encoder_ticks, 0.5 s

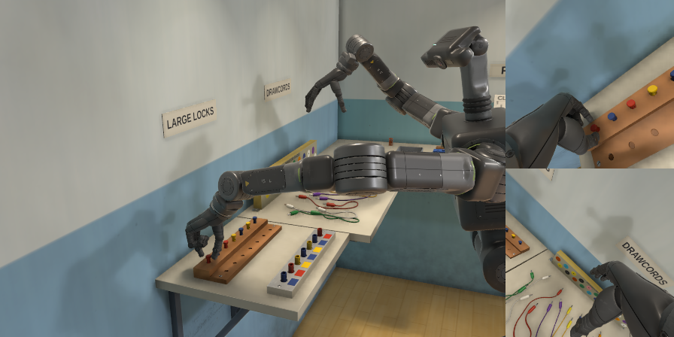R joints 118 60 -63 106 -96 102 -137, 480 -293 325, 0 0 -100, 100 0 0, 96, tips 15 -12 123, 21 106 124, 4 106 125, -13 107 122, -28 104 102. L joints 115 39 -122 68 96 -38 21, 697 289 52, 0 0 -100, -99 17 0, 11, tips 15 -28 124, 15 -65 125, 6 -43 74, -10 -40 66, -22 -39 59. Torso joints 178. Base. Camera 266 1295 583, 28 -92 -28, -96 -28 -4
3392,2728,1326,3256,951,3211,495,96,15,-12,123,21,106,124,4,106,125,-13,107,122,-28,104,102,3351,2495,661,2824,3145,1610,2287,11,15,-28,124,15,-65,125,6,-43,74,-10,-40,66,-22,-39,59,178,0,0,2048

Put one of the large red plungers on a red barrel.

3391,2728,1326,3255,951,3210,494,96,15,-12,123,21,106,124,4,106,125,-13,107,122,-28,104,102,3348,2495,660,2825,3140,1614,2291,5,15,-32,124,15,-60,125,6,-43,73,-10,-41,66,-22,-39,59,178,0,0,2048
